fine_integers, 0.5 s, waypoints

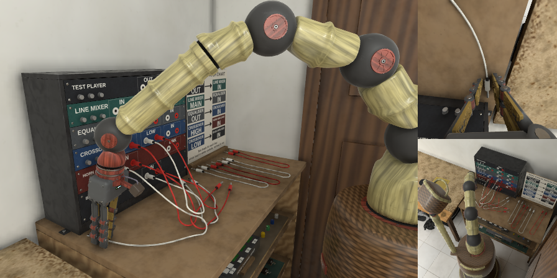R 780 140 23, 19 -2 -98, 14 99 1, 25. Base. Camera 396 724 461, 18 -95 -27, -98 -18 0
77956,13993,2349,2112,29416,-115,2519,0,0,0

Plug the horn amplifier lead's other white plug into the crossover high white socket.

77935,13999,2179,2303,29385,-190,26,-6,15,0
